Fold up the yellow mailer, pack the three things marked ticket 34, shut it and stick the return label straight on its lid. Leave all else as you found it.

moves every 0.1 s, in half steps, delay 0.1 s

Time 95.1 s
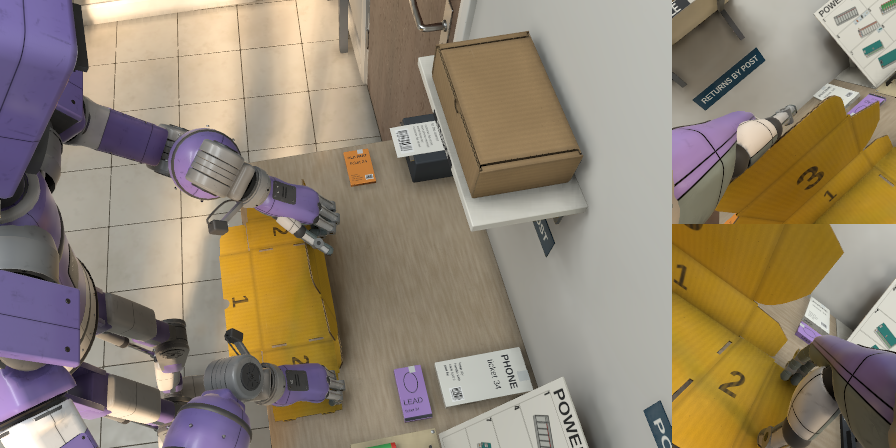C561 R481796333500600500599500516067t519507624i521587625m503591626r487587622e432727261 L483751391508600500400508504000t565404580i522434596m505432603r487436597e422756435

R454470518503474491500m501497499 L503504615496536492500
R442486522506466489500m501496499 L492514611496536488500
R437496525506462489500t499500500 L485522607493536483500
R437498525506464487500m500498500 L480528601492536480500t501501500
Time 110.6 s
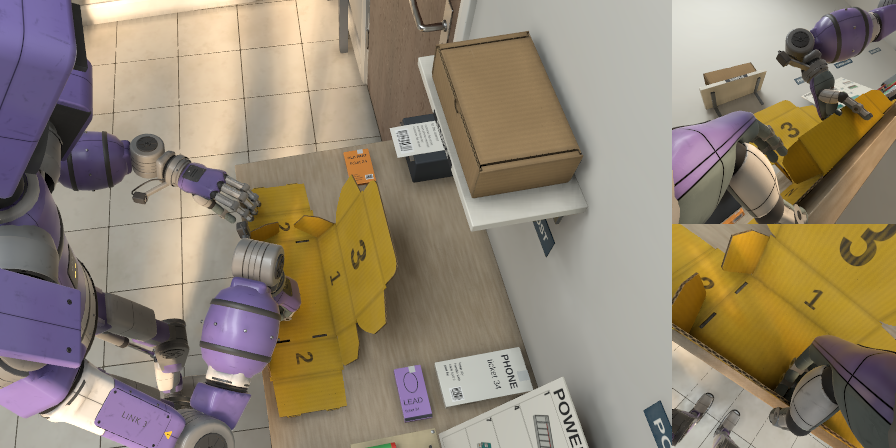C561 R460793372444582490581557514014t515531624i520560625m504561625r488558622e442753302 L447790419566567465441575531065t515493624i521413626m504413625r487412622e334756431

R528472505497500528500e548460521 L503502499
R516482503497500520500e533470514 L511504499
R510486501497500514500e522478510 L523502500
Re511488504 L538502500500502500500
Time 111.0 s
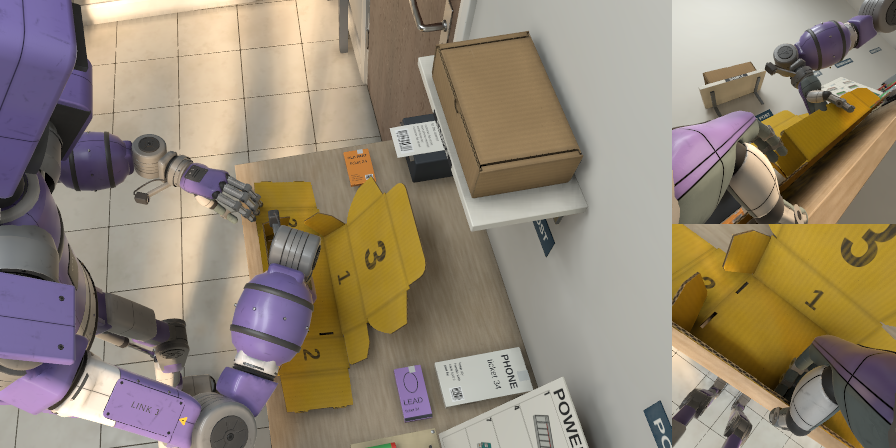C561 R464787373431571488570570513015t515531624i520560625m504561625r488558622e451746307 L449790419566567465441575531065t515493624i521413626m504413625r487412622e335756431

L548502502
L552500501500502500500
L551500500499504502500e545516530
L544500500e542512527
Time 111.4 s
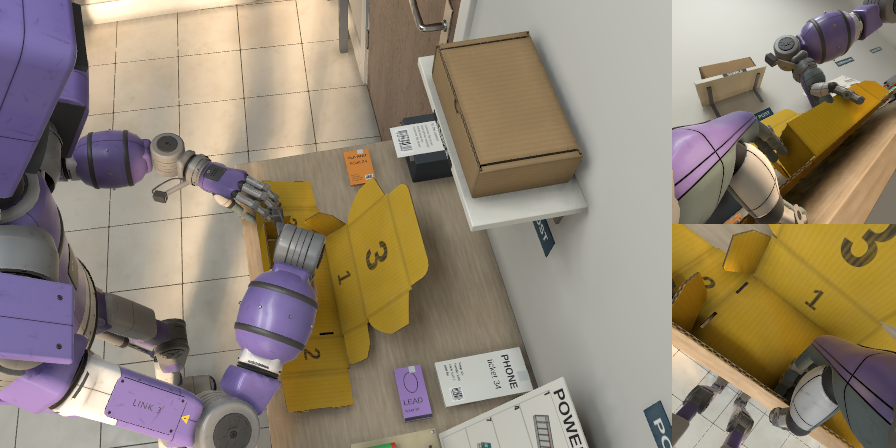C561 R464786373430570487569571513015t515531624i521560625m504561625r488558622e453744307 L458790419566566464442575532065t515493624i521413626m504413625r487412622e343760435

L533502503500502500500e530508517
R498504499501500496500 L517500499
R494512500501500492500e500498487
R488522498502500482500e498494474
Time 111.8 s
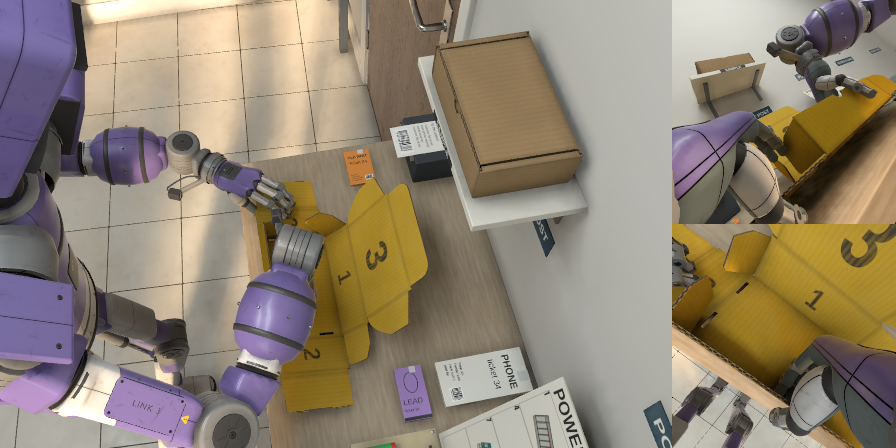C561 R464787373431571488570570513015t515531624i520560625m504561625r488558622e452744306 L464790420565567463442575533065t515493624i521413626m504413625r487412622e349762439

R484530497505500474500t500501500m500501500r499500500e490500467
R482534496507500467500r499500500
R480536495505500466500t500499500i500501500r500501500
R480532495505500466500t500499500i500502500m500501500r501502500
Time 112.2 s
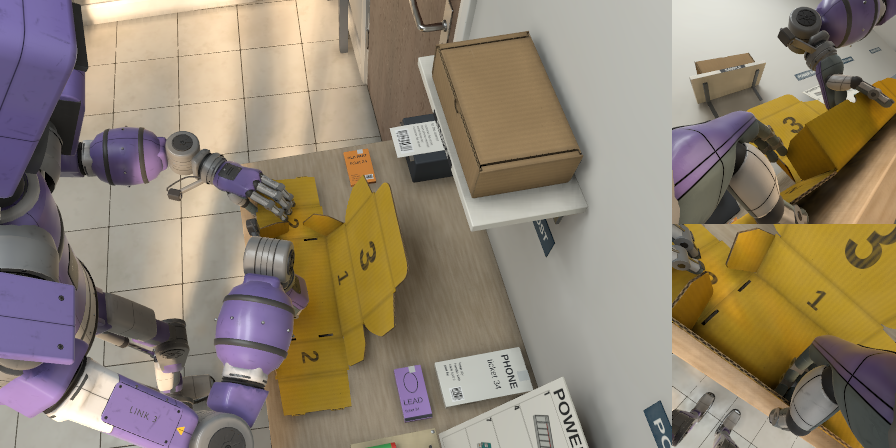C561 R462793373447584490583554515016t515531624i521560625m504562625r487558622e450744301 L464790420565567463442575533066t515494624i521413626m504413625r487412622e349762438

R480528497505500468500t500498500i500503500m500502500r501502500
R484520499504500476500t500498500i500503500m500503500r500503500 L501494498500504500500
R488518498502500488500t500498500i500505501m500504501r500503500 L502486494500510500500
R491516497501500496500m500505501 L502472488500520500500t499497501
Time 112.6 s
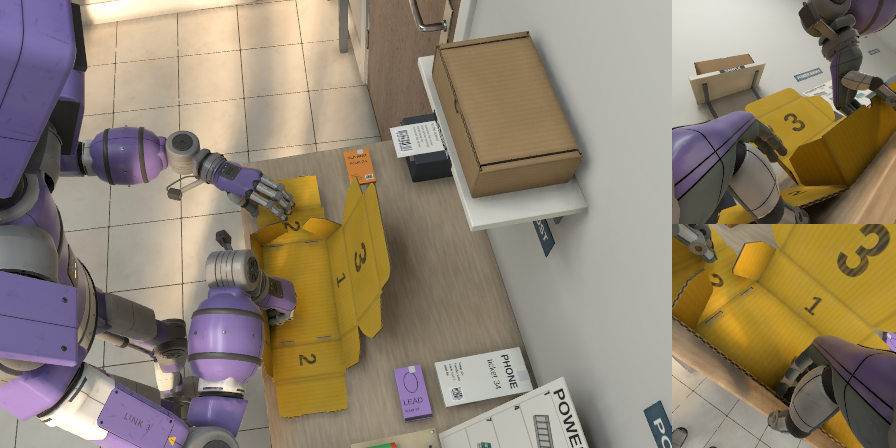C561 R460797372466594494592534517020t515527625i520561624m504562624r488561622e446747296 L464790419564566462443575534068t516496624i521413626m504413625r487412622e349762439

Ri500506502m500506501 L503464484500528500500t499499501i500498500m500497500r500497500
Rt500500499i500507502m500507502 L503464478500528500500t499499501
Ri500508502 L505468474502526501500t499500500i500496500m500496500r500496500
Rt499501499i501508503m500507503 L506472470502522501500t499500500i500496500m500497500r500497500
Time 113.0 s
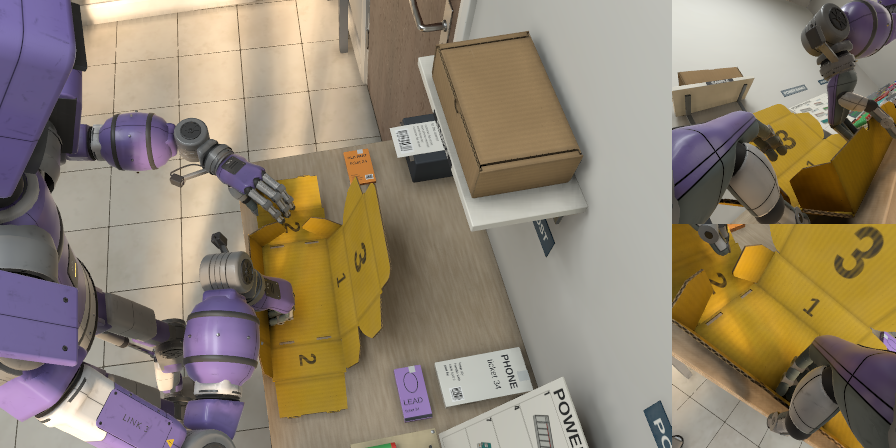C561 R460797373468595495593532517022t516526624i520561623m504563623r488562622e445748295 L464783415557566451450575543073t515498625i521411626m504410625r487410622e353760447

Ri501509503 L508474469500518500500t500502500i500495500m500496500r500496500
Rt500504500i501506502m500504502 L508478469497512501500t500501500m500496500r500496500
Rt500508499i501502501m500502501 L507482467500508500500t500501501i500497500m500496500r500496500
Rt501512497i500499500m500500501 L510484465500504500500t501501501i500497500m500496500r500496500
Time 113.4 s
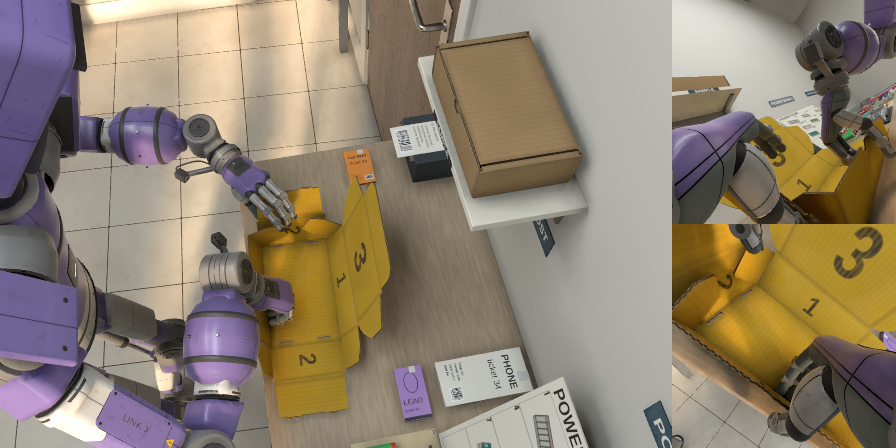C561 R460797372468595495593532517021t515527624i520562624m505564624r488562622e445748295 L465778409551567445454574549084t514504624i521406626m504406625r487405622e359760451

Rt500509498i500500501 L510488465i500496500m500496500r500496500
Rt500504499i500501501r500499500 L510492465t502498501i500497500m500497500
Rt500499501i500503501 L508496471e509504499
Rt500497501m500503501 L505498480
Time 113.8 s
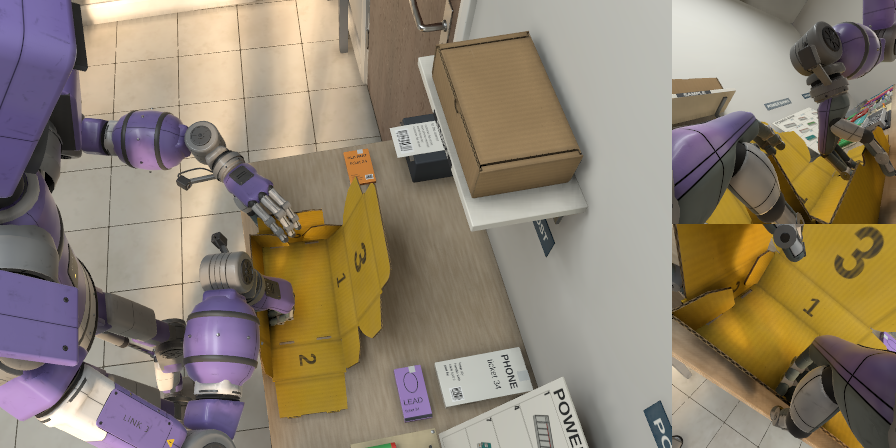C561 R460797372468595495593532517013t515533622i520560623m504562623r488562622e445748295 L467776402550567445455574550095t513511623i521401626m504401625r487401622e361761451

Rt500497501i500504502m500503502 Lt503491502
Ri501505502m500504502 Lt504489503
Lt505488503
Lt505487503
